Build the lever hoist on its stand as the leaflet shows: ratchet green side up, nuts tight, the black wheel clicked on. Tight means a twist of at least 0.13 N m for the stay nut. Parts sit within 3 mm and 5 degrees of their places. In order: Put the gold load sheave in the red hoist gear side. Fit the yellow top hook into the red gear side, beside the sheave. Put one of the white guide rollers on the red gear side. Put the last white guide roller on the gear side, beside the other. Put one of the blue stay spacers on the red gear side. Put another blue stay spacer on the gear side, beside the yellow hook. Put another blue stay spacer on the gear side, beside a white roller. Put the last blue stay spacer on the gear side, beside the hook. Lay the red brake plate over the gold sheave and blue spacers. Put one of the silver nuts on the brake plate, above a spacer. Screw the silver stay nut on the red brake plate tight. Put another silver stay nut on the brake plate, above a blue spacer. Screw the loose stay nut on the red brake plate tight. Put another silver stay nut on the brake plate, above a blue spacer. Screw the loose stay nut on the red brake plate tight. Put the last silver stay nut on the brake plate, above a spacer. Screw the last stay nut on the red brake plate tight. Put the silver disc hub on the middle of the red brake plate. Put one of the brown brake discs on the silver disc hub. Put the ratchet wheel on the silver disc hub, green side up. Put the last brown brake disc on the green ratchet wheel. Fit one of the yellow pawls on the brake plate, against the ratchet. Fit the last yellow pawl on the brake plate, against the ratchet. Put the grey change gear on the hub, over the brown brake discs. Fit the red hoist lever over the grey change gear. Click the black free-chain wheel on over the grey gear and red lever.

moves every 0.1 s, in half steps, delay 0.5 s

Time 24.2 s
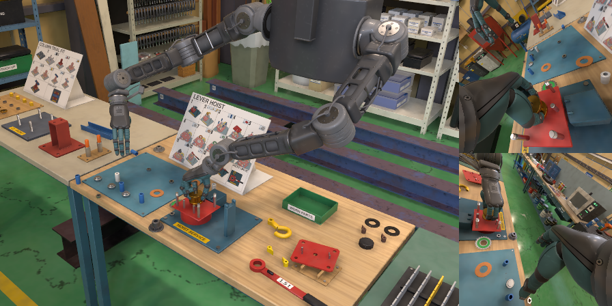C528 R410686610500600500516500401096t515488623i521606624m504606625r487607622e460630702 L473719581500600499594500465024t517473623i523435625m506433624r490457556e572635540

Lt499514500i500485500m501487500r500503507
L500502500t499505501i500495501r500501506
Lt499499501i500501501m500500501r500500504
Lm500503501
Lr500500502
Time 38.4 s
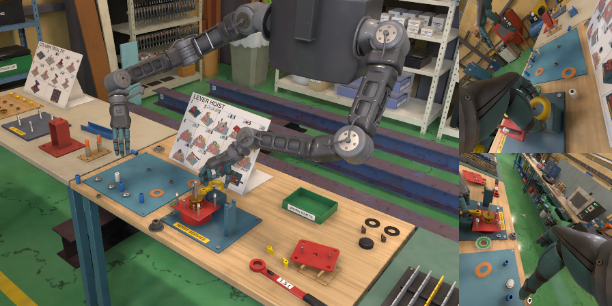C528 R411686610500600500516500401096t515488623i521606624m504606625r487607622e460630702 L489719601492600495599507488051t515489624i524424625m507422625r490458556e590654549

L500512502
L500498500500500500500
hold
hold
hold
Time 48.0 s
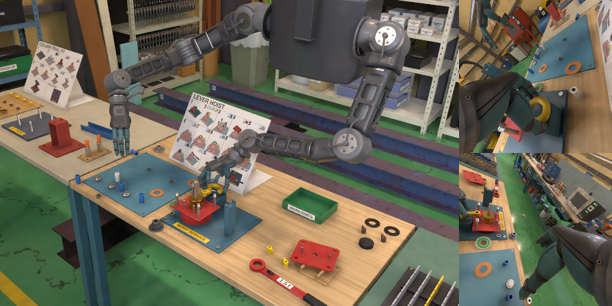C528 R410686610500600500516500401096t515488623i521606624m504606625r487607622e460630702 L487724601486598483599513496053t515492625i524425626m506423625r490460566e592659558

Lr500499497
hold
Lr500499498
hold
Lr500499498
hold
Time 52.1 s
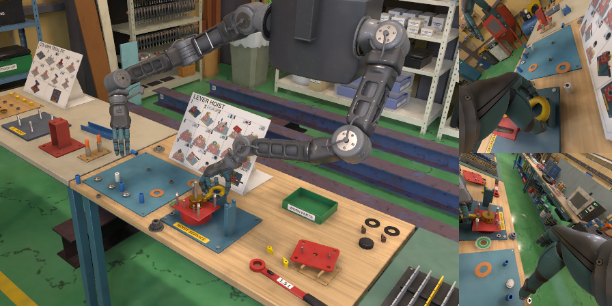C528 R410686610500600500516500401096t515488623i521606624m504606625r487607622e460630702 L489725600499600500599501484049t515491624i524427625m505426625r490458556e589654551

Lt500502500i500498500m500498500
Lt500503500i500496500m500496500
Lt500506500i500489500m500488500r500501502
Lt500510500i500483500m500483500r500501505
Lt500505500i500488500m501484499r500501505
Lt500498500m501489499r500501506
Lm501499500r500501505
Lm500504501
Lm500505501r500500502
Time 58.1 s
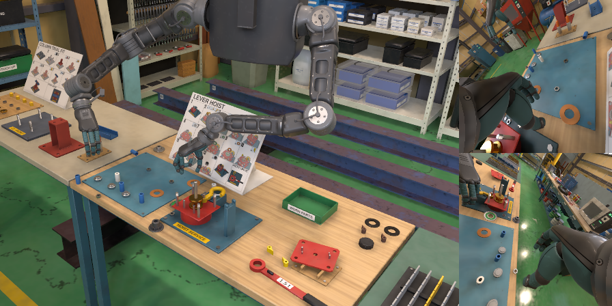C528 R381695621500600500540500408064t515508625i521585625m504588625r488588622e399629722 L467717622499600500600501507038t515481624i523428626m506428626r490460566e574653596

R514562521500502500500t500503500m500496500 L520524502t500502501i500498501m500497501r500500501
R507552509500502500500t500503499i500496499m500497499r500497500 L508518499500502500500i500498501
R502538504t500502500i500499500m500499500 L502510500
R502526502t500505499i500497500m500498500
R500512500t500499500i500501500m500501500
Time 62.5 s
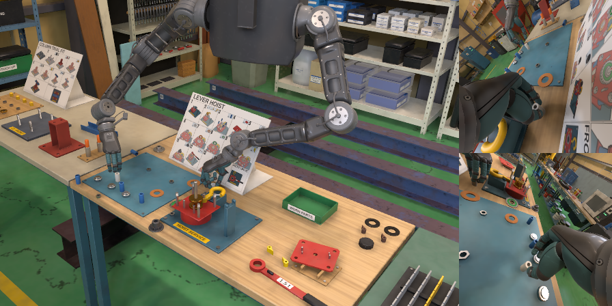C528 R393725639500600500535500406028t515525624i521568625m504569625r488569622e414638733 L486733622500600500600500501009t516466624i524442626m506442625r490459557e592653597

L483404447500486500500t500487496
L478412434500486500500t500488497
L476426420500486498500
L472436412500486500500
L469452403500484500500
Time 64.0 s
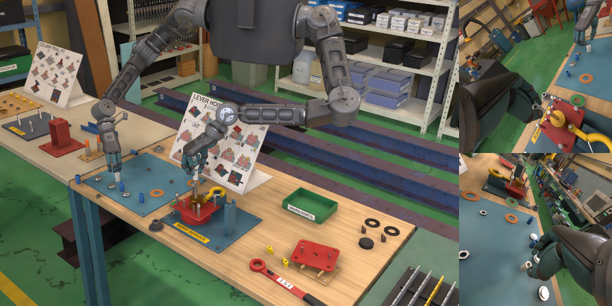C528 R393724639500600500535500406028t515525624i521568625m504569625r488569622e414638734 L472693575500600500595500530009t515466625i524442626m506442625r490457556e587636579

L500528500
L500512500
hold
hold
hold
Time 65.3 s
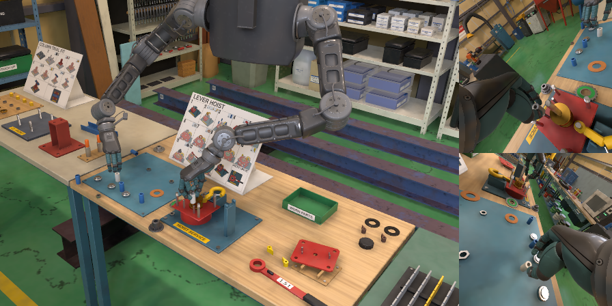C528 R393724639500600500535500406028t515525624i521568625m504569625r488569622e414638734 L471710570500600500594500533009t515466624i524443626m506442625r490457556e582641583

L500512500
L500512500
L500512502
L500512502
L500512500
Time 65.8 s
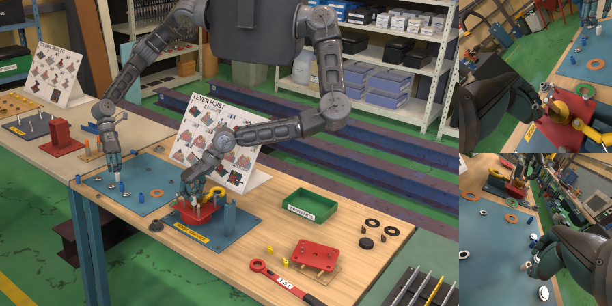C528 R393725639500600500535500406028t515525624i521568625m504569625r488569622e414638734 L471712570502600501594498533009t515466624i524443626m506442625r490457556e581642583

L500512500
L500512502
L500512502
L500514502
L500514502
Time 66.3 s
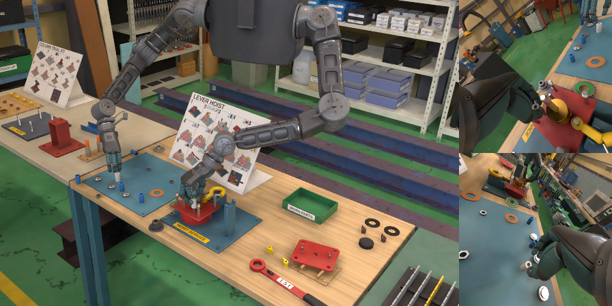C528 R393724639500600500535500406028t515525624i521568625m504569625r488569622e414638734 L471715570502600501594498533009t515466624i524443626m506442625r490457556e581643584

L500514502
L500512502t502487495i499507497m500506497
L500512502t502485495i499508497m500507497
L500510502t502483494i498509497m500508496
Li498508497
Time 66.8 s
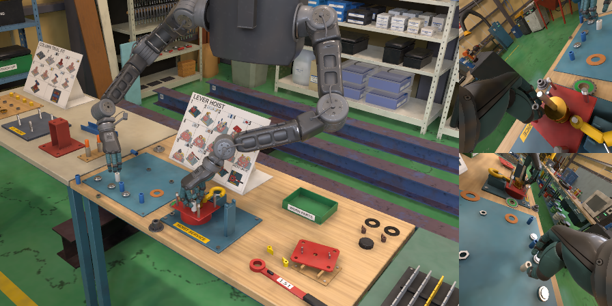C528 R393725639500600500535500406028t515525624i521568625m504569625r488569622e414638734 L471718570502600501594498533009t515466624i524443626m506442625r490457556e580644585

hold
hold
L500500502
hold
hold
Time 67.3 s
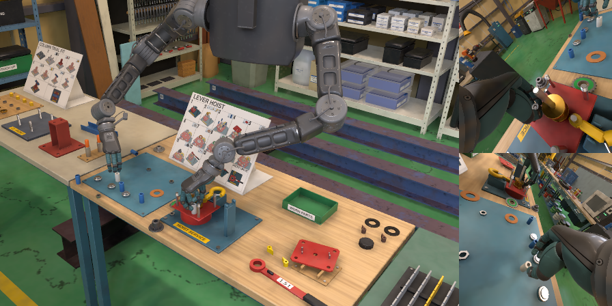C528 R393724638500600500535500406028t515525624i521568625m504569625r488569622e414638734 L471721569501600501594498533008t515466624i524444625m506442625r490457556e580645586

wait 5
Lt501488496i499506498m500506498
Lt500497499i500502499m500502499
Lt500501500i500499500m500499500
Lt500503500i500496500m500496500
Lt500505500i500493500m500494500
L500500500t501508500i500489500m500492500r500502505
Lt500504500i499493500r500503506
Lm500498500r500502507
Lr500501505
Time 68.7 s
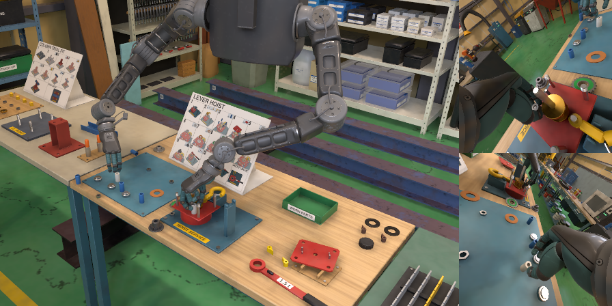C528 R393724639500600500535500406028t515525624i521568625m504569625r488569622e414638734 L471721570502600501594498533011t515468624i524442625m506440625r490457556e580645586

Lr500500504
hold
hold
Ri500501500
Rt500495502i500507502m500502501r500498499
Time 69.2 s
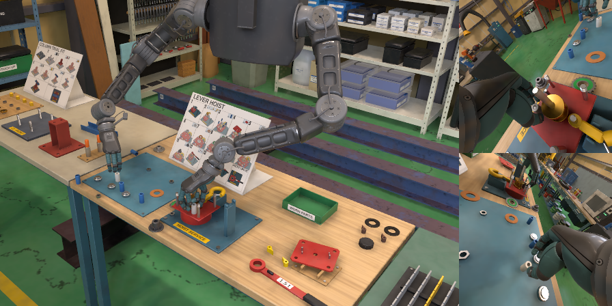C528 R393724639500600500535500406028t515525624i521568625m504569625r488569622e414638734 L471721570502600501594498533026t515474624i523433625m506432625r490460563e580645586

Rt500483502i501518502m500513502r501486491
Rt500474501i502530500m501526502r502472472
Rt500472498i502529497m502527500r502476458
Rt500479497i502518497m502524498r502488458
Rt500488497
Rr500499491
Rr500500496
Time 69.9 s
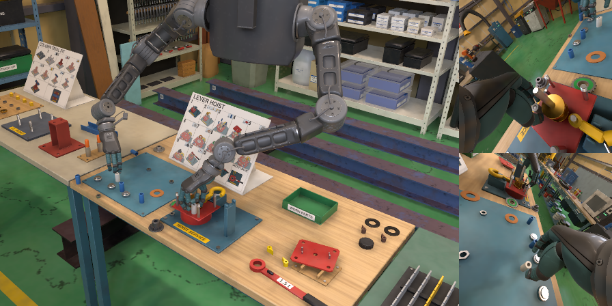C528 R393725639500600500535500406050t515514626i522582627m504577627r488559615e414638734 L471721570502600501594498533026t515474624i523433625m506433625r490460566e580644586

Rt500511501i500494501m500493499r500501498 L500496500
R498498500t500516501i500488501m500488500 L500476500
R498496502t500514501i500487501m500488500 L508452497500498500500
R498498502t500512500i500489500m500488500 L529432489500492500500
R500504500t500513500i500489500m500488500 L554426481500488500500
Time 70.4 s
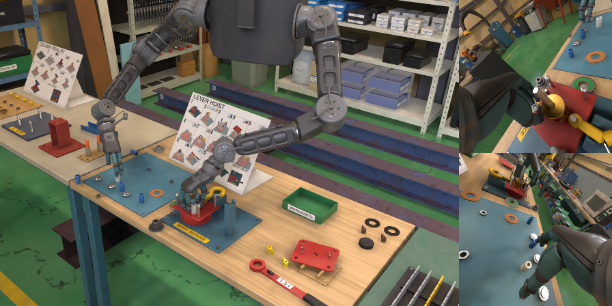C528 R393725639500600500535500406096t515488623i524606624m506606626r490539568e414638734 L471721570502600501594498533026t515474624i523433625m506433625r490460566e580644586

Rt500513500i500490500m500488500 L578432472500486500500
Rt500512500i500490500m500488500 L589440465500484500500
Rt500510500i500489500m500488500 L595450465500482500500e590462497
Rt500508500i500488500m500488500 L597456465500480500500e589460502
Rt500503499i500497499m500497499 L599460462500478500500e587458510
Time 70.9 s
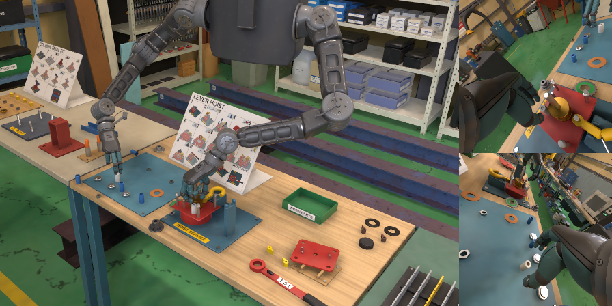C528 R392724639500600500535500406067t515507625i524589626m506590625r490540566e414637734 L475711569501600501593498536026t515474624i523433625m506433625r490460566e584642584

Rt501514497i499492498m500493498r500500497 L601464462500478500500
Rt500503499i500496499m500498499r500500499 L601468464500480500500
Rt501509498i499492499m500494499r500500498 L599470464500482500500
Rt500498501i500501501m500500501r500500502 L589472467500484500500
Rt500505499i500499500m500497500r500500499 L580478470500488500500
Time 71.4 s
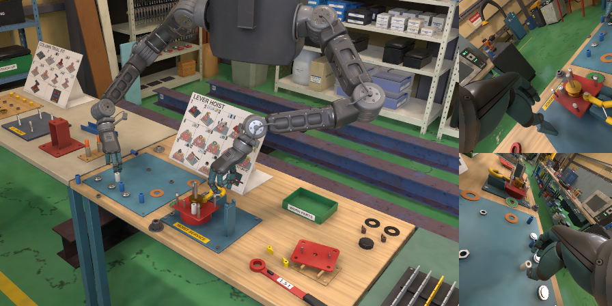C528 R392725639500600500535500406032t515524625i524571626m506571625r490540566e414638734 L498697560501600500587499550026t515474624i523433625m506433625r490460566e606634583

Rt499493502i501503501m500502501r500500502 L566482476500490500500
Rm500502501 L554486479
L541490484500496498500
Ri500501500 L529494489500496500500
L516496494
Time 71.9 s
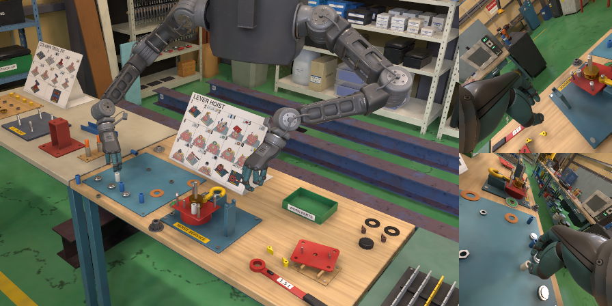C528 R392725639500600500535500406019t516532623i523566625m506566624r490540565e414638733 L522689552500600500577500563026t515474624i523433625m506433625r490460566e626623589

hold
hold
hold
R500502500
R502514498500502500500
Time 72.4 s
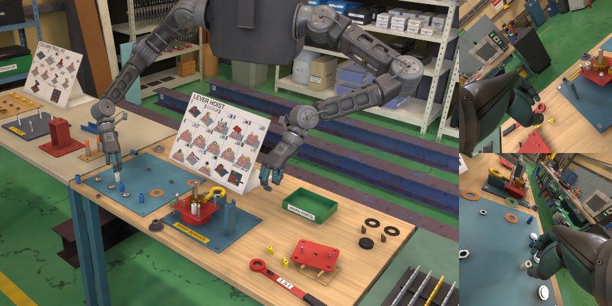C528 R392725639500600500535500406027t515526625i524568625m506568625r490540566e414638733 L533686548500600500574500567026t515474624i523433625m506433625r490460566e635615593

R502528496
R504534496
R500532496
R500524498
R500516500
R500508500
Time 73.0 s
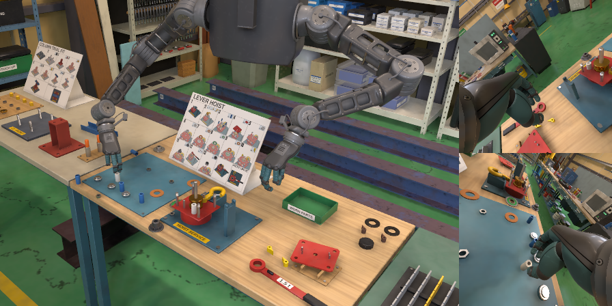C528 R392726639500600500534500406027t515526625i524568625m506568625r490540566e414638733 L533686548500600500574500567026t515474624i523433625m506433625r490460566e635615593

R500504500
hold
Rt500506500i500495500m500495500
hold
Rt500506500i500495500m500495500
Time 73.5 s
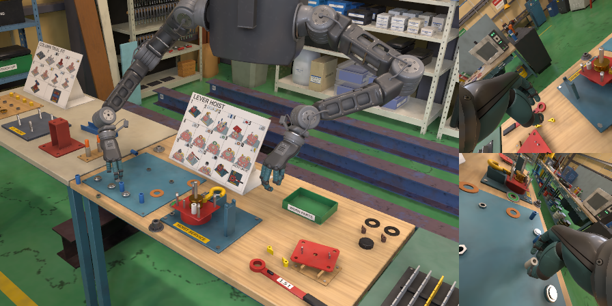C528 R393733638500600500534500406027t515526625i524568625m506568625r490540566e416642730 L533686548500600500574500567026t515474624i523433625m506433625r490460566e635615593

Rt500505500i500495500m500495500
Rt500505500i500495500m500495500
Rt500505500i500495500m500495500
Rt500500499i499500500
Rt501508497i499497498m500497498r500500499
Rt502515495i499494498m500495497r500500497
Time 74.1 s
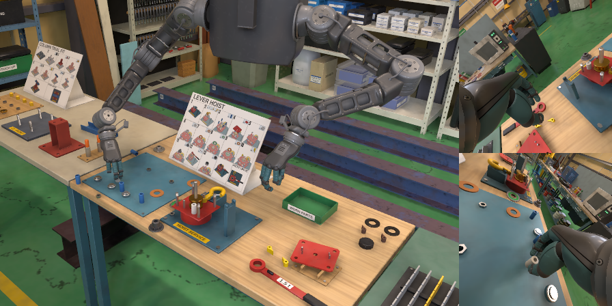C528 R393733638500600500534500406017t515531625i524563625m506563625r490540566e416642730 L533686548500600500574500567026t515474624i523433625m506433625r490460566e635615593

Rt502519493i499491497m500493496
Rt502518494r500500497
Rt501516495i498490497r500500497
Rr500500497
Rr500500497
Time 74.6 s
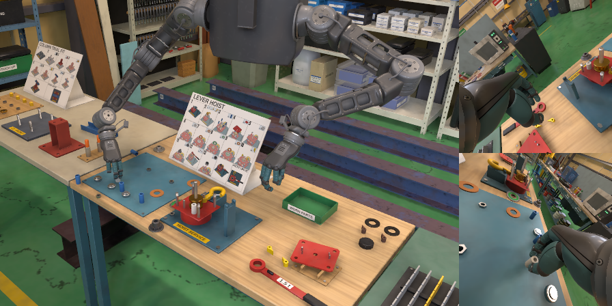C528 R393733638500600500534500406011t515533624i523560625m506558626r490540566e416642730 L533686548500600500574500567026t515474624i523433625m506433625r490460566e635615593

hold
Rt501516494r500501497
hold
hold
R500480500r499501498
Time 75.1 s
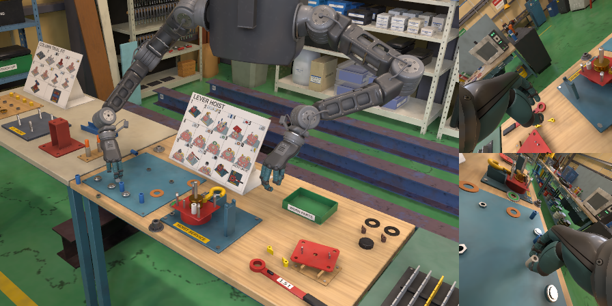C528 R393733638500600500534500406009t515536624i524560626m506558625r490541561e416642730 L533686548500600500574500567026t515474624i523433625m506433625r490460566e635615593

R504460498
R515438487
R530428473
R550428455
R563436442
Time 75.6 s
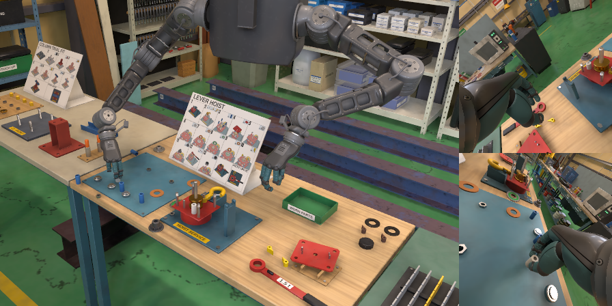C528 R393733638500600500534500406009t515536624i524560626m506558625r490542557e416642730 L533686548500600500574500567026t515474624i523433625m506433625r490460566e635615593

R574450433
R580458430
R582466428
R581470426
R581476426498502498500
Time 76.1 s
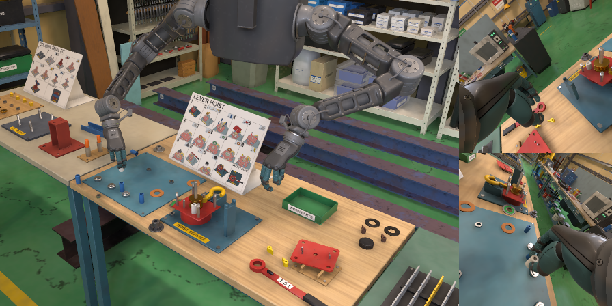C528 R400717632500600500534500406009t515536624i524560626m506558625r489542556e412636733 L533686548500600500574500567026t515474624i523433625m506433625r490460566e635615593

R583480426e533558441
R583486426e538560434
R583488424
R583490424
R583494426
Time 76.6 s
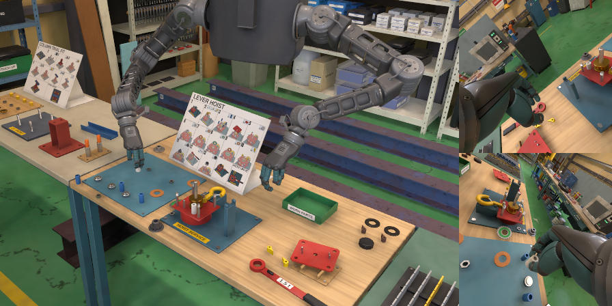C528 R420708614500600500534500406009t515536624i524560626m506558625r489542556e413643725 L533686548500600500574500567026t515474624i523433625m506433625r490460566e635615593

R582500428
R578504430
R568508437
R559510446
R546516459
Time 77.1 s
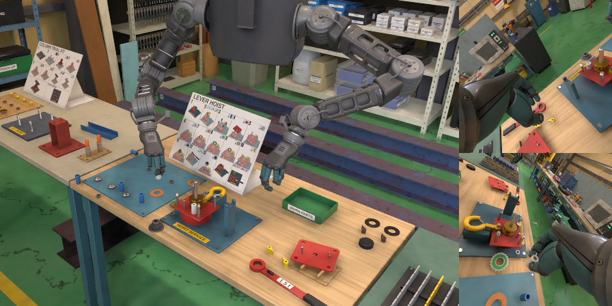C528 R441705595500600500533500406009t515536624i524560626m506558625r489542556e422656709 L533686548500600500574500567026t515474624i523433625m506433625r490460566e635615593

R535520471
R518524482
R507522491
Rt500515495i498490496r500501500
hold
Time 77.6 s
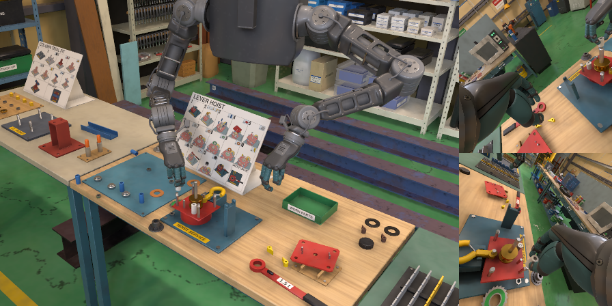C528 R458706580501600500533500406009t515536624i524560626m506558625r489542556e432664691 L533686548500600500574500567026t515474624i523433625m506433625r490460566e635615593

hold
hold
hold
R500502502t502517494i498492497
R498506504
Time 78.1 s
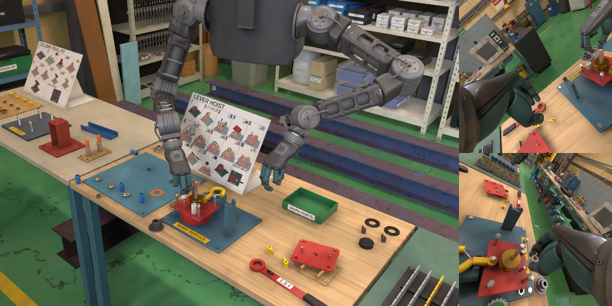C528 R462711576501600500533499406009t515536624i524560625m506558625r489543556e436665687 L533686548500600500574500567026t515474624i523433625m506433625r490460566e635615593

R499508506500502498500
R499510506500502496500
R498508504500500496500
R498508504500500496500
R498508502
R498512502
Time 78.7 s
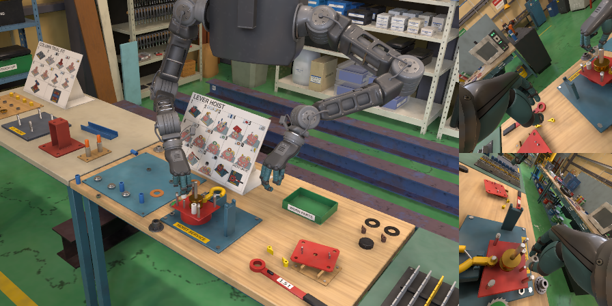C528 R462711577501600499533499406009t515535624i524560625m506558625r489543556e436665687 L533686548500600500574500567026t515474624i523433625m506433625r490460566e635615593

R500512500
R500512500
R500512502
R500512502
R500512502
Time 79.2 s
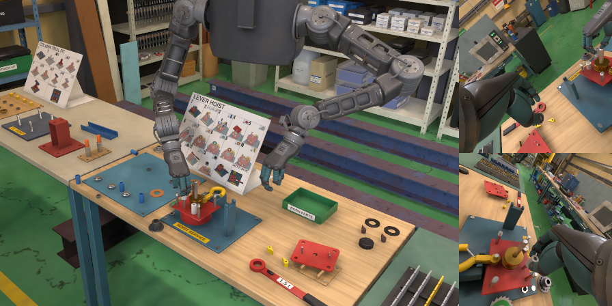C528 R462714578504600499532498405009t515536624i524560625m506558625r489543556e436665689 L533686548500600500574500567026t515474624i523433625m506433625r490460566e635615593

R500514500
R500514500
R500512500
R500512502
R500512502
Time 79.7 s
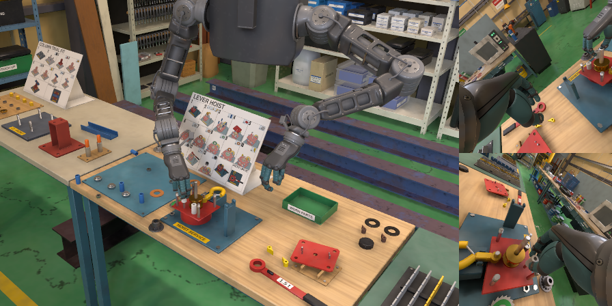C528 R462717578504600499532498405009t515536624i524560625m506558625r489543556e436665689 L533686548500600500574500567026t515474624i523433625m506433625r490460566e635615593

R500512502
R500512500
R500514500
R500514500
hold
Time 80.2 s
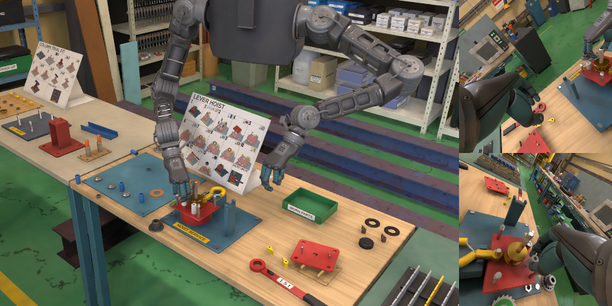C528 R462720578504600499532498405009t515536624i524560625m506558625r489543556e437665689 L533686548500600500574500567026t515474624i523433625m506433625r490460566e635615593

R498504502
R500500500
hold
hold
hold
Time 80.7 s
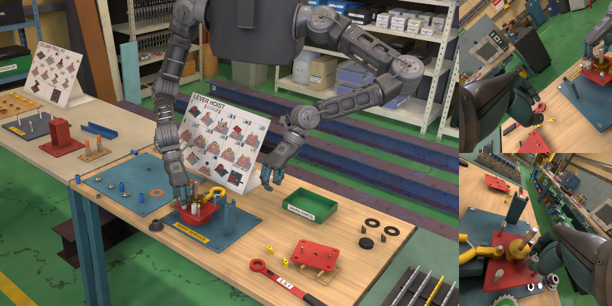C528 R462723578504600499532498405009t515536624i524560625m506558625r489543556e437666689 L533686548500600500574500567026t515474624i523433625m506433625r490460566e635615593

hold
Rt501510497i499495499m500496499
Rt500502500i500499500m500499500
Rt500498500i500502500m500502500
Rt500497500i500503500m500504500
Rt500492500i500507500m500508500r500499502
Rt500492500i500507500m500508500r500499505
Rt500495500i500503500m500504500r500499505
Rr500499505
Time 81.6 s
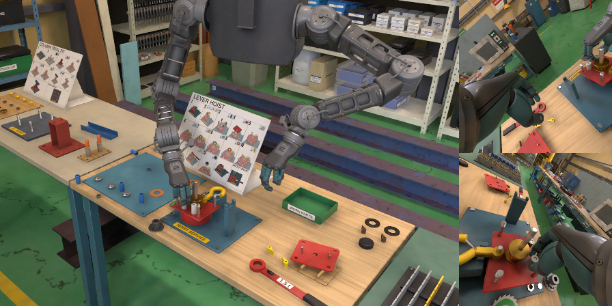C528 R462723578504600499532498405011t515534625i524561626m507559625r489543556e437666689 L533686548500600500574500567026t515474624i523433625m506433625r490460566e635615593

Rr501499505
Rr501499504
Rr500499503
hold
hold
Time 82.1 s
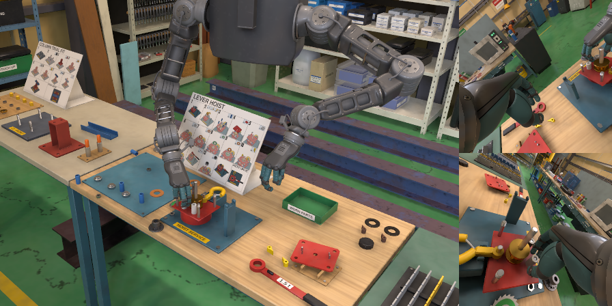C528 R462723578504600499532498405027t515526625i524568626m507567625r489542561e437666689 L533686548500600500574500567026t515474624i523433625m506433625r490460566e635615593

R500480500
R500462500
R500452500
R500458500
R500466500
R498474500
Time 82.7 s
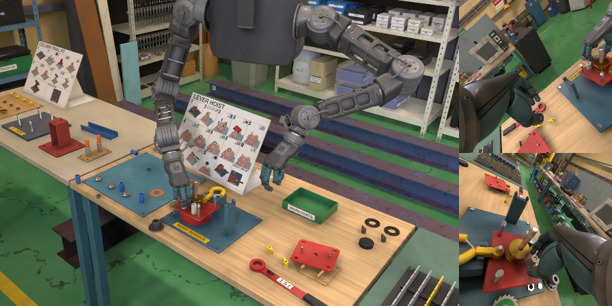C528 R462723578504600499532498405026t515526625i524568626m507567625r490540566e437666689 L533686548500600500574500567026t515474624i523433625m506433625r490460566e635615593

hold
R500494500
hold
hold
hold
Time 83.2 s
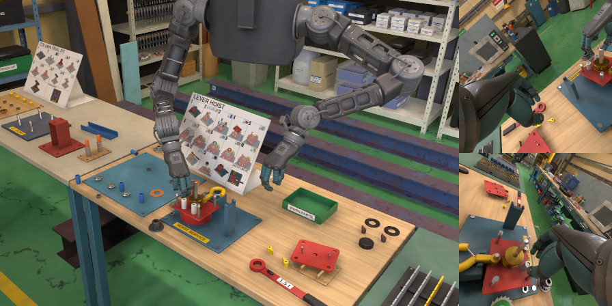C528 R462713578504600499532498405026t515526625i524568626m507567625r490540566e436665689 L533686548500600500574500567026t515474624i523433625m506433625r490460566e635615593

Re484494498
Re455482492
Re432468486
R500502502e426462481
Re428458479
Re433458476
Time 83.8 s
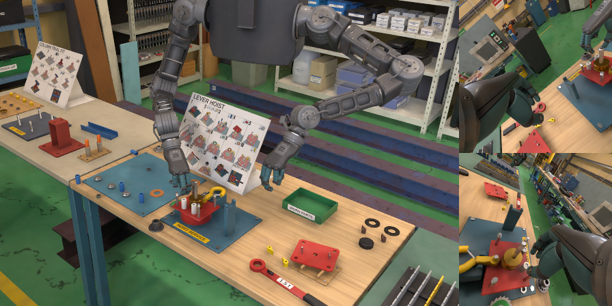C528 R462711578504600499532498405026t515526625i524568626m507567625r490540566e435665689 L533686548500600500574500567026t515474624i523433625m506433625r490460566e635615593

Re439456474
Re445454471
Re453456472
R500502502
R500502502
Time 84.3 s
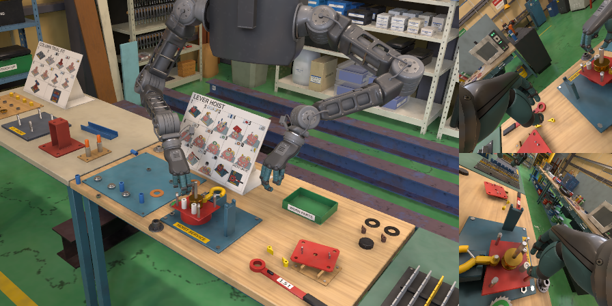C528 R462712578503600499532498405026t515526625i524568626m507567625r490540566e421658685 L533686548500600500574500567026t515474624i523433625m506433625r490460566e635615593

hold
hold
R496496500t500499500i500501500m500501500
R481488510500504500500
R462478522500510500500e472478527
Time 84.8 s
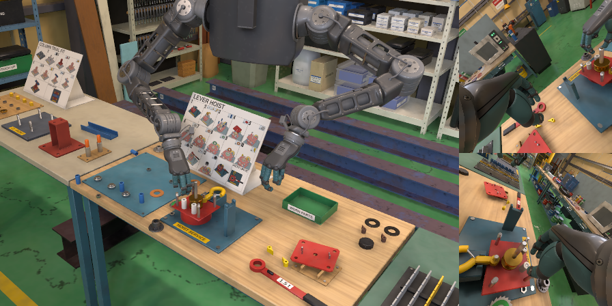C528 R462711578503600499532498405026t515526625i524568626m507567625r490540566e409648679 L533686548500600500574500567026t515474624i523433625m506433625r490460566e635615593

R435480538502518502500
R416490550502524502500
R407502559502530502500
R403510559502536502500
R407522557502536502500
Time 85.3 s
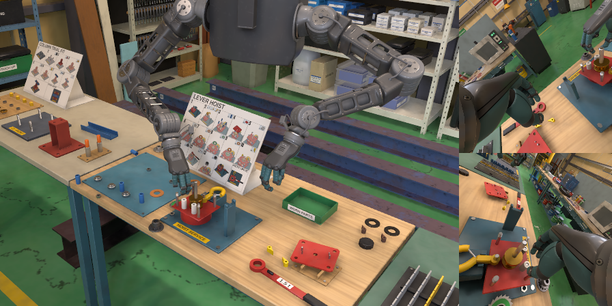C528 R461711579504600499531498405028t515525625i524568626m507568625r490540566e408647680 L534686548500600500574500567026t515474624i523433625m506433625r490460566e635615593

R413532553502534502500
R428542545500528502500
R443546534500522502500
R462548524500516502500
R477546512500512502500
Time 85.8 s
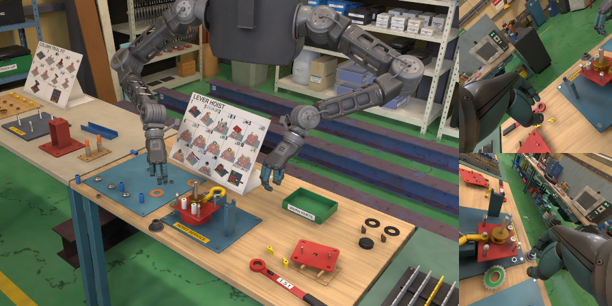C528 R440709591502600499510499400028t515525625i524569626m507568625r490540566e400639695 L533686548500600500574500567026t515474624i523433625m506433625r490460566e635615593

R488538505
R498526502500504500500
R500514502
R500506500
hold
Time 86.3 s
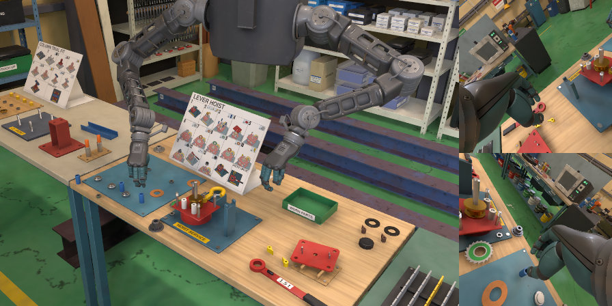C528 R423718601501600500487500401028t515525625i524569626m507568625r490540566e399637705 L533686548500600500574500567026t515474624i523433625m506433625r490460566e635615593

hold
hold
R498512498
R496526496500500502500
R498534496
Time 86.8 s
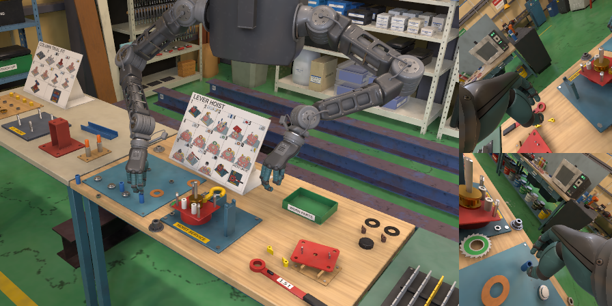C528 R422725602501600500483500401028t515525625i524569626m507568625r490540566e402640706 L534686548500600500574500567026t515474624i523433625m506433625r490460566e635615593

R500532498
R500524500
R498516500
hold
R500502500
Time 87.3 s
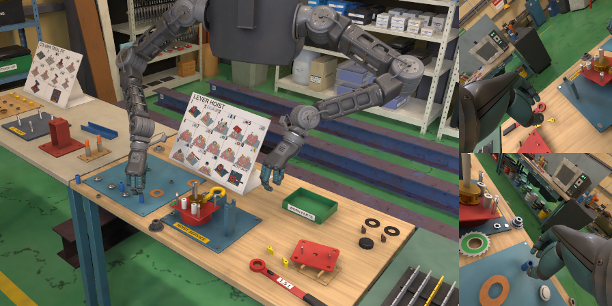C528 R421728601500600500483500401028t515525625i524569626m507568625r490540566e403641705 L533686548500600500574500567026t515474624i523433625m506433625r490460566e635615593

hold
Rt500506500i500494500m500495500
hold
Rt500505500i500494500m500495500
Rt500505500i500494500m500495500
